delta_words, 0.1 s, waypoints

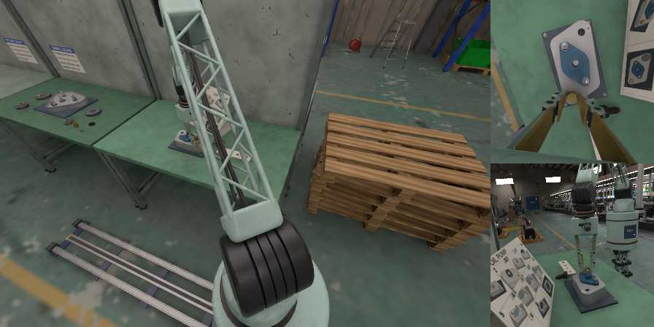R -292 763 938, 0 100 0, 70 0 71, 33. Base. Camera 859, 0 72 70, 100 0 0

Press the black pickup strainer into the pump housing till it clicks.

R right 1 up 12 ccw 1 B500500500
